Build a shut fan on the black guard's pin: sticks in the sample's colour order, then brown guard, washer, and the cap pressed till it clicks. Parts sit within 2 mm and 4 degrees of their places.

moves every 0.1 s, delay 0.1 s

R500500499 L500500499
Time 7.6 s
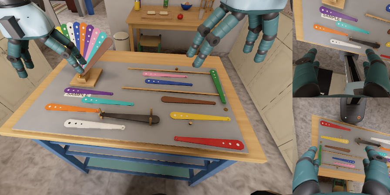C549 R539536317500600500401500486112t519434631i519566631m481566631r481434631e597502272 L440549324500600500599500514112t519566631i519434631m481434631r481566631e396508263 E492549

R501499499
R504499500501498500500
R509498501501496500500e504501496
R516497502502493500500e507502491
R523496503503490501500e510503487
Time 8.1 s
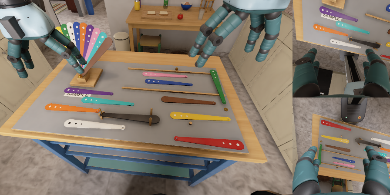C549 R542536318500600501402500482112t519434631i519566631m481566631r481434631e598502271 L440549325500600500599500514112t519566631i519434631m481434631r481566631e396508263 E492549

R531496503504486501500e514505483
R537496503504482501500e516508480
R543497502505478500500e519511478
R548499501505474500500e521514476
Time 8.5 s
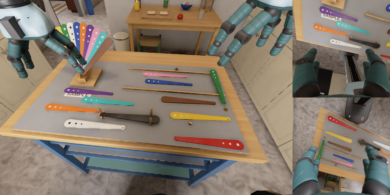C549 R551535320498600505406499467112t519434631i519566631m481566631r481434631e602504266 L440549325500600500599500514112t519566631i519434631m481434631r481566631e396508263 E492549

R552502499505470501500e523518475
R553506498505466501500e523522475
R553510496506462502500e523527476
R550516495506457502500e523532479
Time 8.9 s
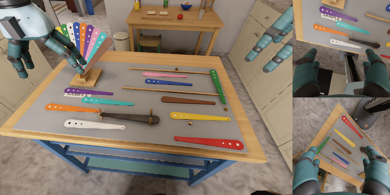C549 R571536320492599509427500432112t519434631i519566631m481566631r481434631e612513256 L440549325500600500599500514112t519566631i519434631m481434631r481566631e396508263 E492549

R545522495507452502500e522536482
R538528496507448502500e520538489
R530532498509443502500e518541494
R521535500510439502500e516542500
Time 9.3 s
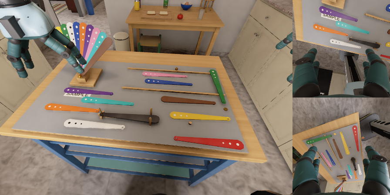C549 R583543319483598510469505405112t519434631i519566631m481566631r481434631e618523251 L440549325500600500599500514112t519566631i519434631m481434631r481566631e396508263 E492549

R510537503512434501500
R500537506513431500500e509539514
R490536508514428500500e506537521
R483532510515427499500e503534527
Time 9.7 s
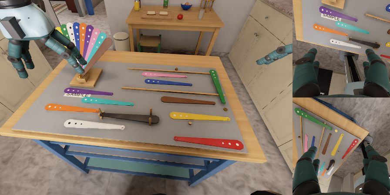C549 R587556321474596507544518412112t519434631i519566631m481566631r481434631e623537252 L440550325500600500599500514112t519566631i519434631m481434631r481566631e396508263 E492549

R476528511516426498500e499529531
R472524512517426497500e496524534
R468520512516427496500e493517535 Le500501501
R468516511515429495500e490511534
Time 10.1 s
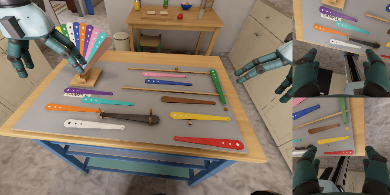C549 R579566325472596500594527481112t519434631i519566631m481566631r481434631e623547262 L440549325500600500599500514112t519566631i519434631m481434631r481566631e396508263 E492549

R468511510515431494500e490503533 Le500501501
R470508509513434493500e488499531
R473505507511440492500e488494527
R477503506509446492500e488490524
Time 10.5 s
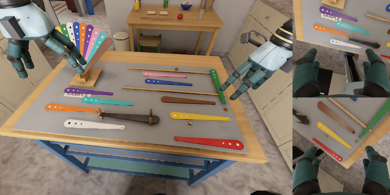C549 R568571329483598497574515565112t519434631i519566631m481566631r481434631e619549275 L440550324500600500599500514112t519566631i519434631m481434631r481566631e396509263 E492549

R481502505508451491500e489490521
R484500504506458492500e490491518
R488499503505464492500e491489514
R491499502504471493500e493489510
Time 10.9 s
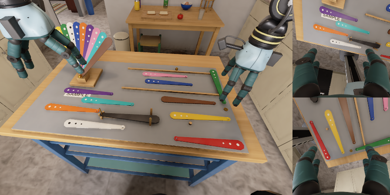C549 R562571331494600498531504595112t519434631i519566631m481566631r481434631e616546282 L440549324500600500599500514112t519566631i519434631m481434631r481566631e396508263 E492549

R493499501503478495500
R495499500501486496500
R497499500501493498500
hold
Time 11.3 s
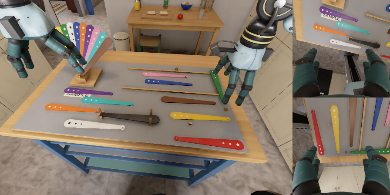C549 R561571331500600500511500599112t519434631i519566631m481566631r481434631e614544284 L440549324500600500599500514112t519566631i519434631m481434631r481566631e396508263 E492549

hold
R500500498500500500500
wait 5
R499499498
hold
hold
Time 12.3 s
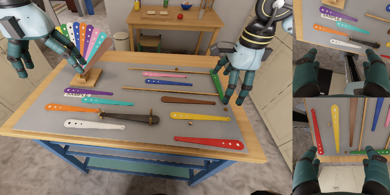C549 R561571331500600500511500599112t519434631i519566631m481566631r481434631e614544284 L440549324500600500599500514112t519566631i519434631m481434631r481566631e396509263 E492549

hold
R500499499
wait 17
R499500498t500507500i500493500m500493500r500507500 L499500498500499500500t500493500i500507500m500507500r500493500
R498501497t500512500i500488500m500488500r500512500 L499501497t500488500i500512500m500512500r500488500
R496503495t500511500i500489500m500489500r500511500 L498504496500497500500t500488500i500512500m500512500r500488500
